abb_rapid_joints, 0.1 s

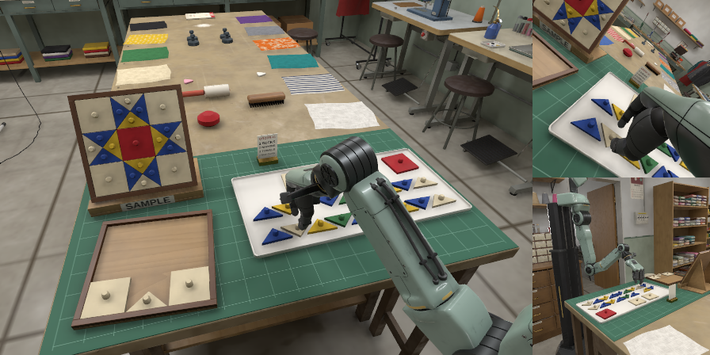R joints 7 3 124 -14 -92 19, 547 -89 52, 0 0 -100, 86 -51 0, 12, tips 19 34 149, 21 79 150, 8 52 89, -13 49 79. Torso joints 653. Base. Camera 245 339 583, 53 -57 -63, -73 -69 0
MoveAbsJ [7.2,2.7,123.8,-13.7,-92.0,18.8], vmax, fine, tool0;
g_MoveTo 12.0;
Set_thumb [19.1,34.3,148.7];
Set_index [20.6,78.7,149.9];
Set_middle [8.2,52.2,89.4];
Set_ring [-13.5,48.7,79.3];
Set_torso [653.0];
Set_base [0.0,0.0,0.0];

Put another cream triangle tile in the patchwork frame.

MoveAbsJ [7.0,2.2,123.3,-14.0,-90.9,19.0], vmax, fine, tool0;
g_MoveTo 11.8;
Set_thumb [19.3,34.3,148.6];
Set_index [20.6,78.3,149.7];
Set_middle [7.9,52.9,90.0];
Set_ring [-13.4,48.3,80.1];
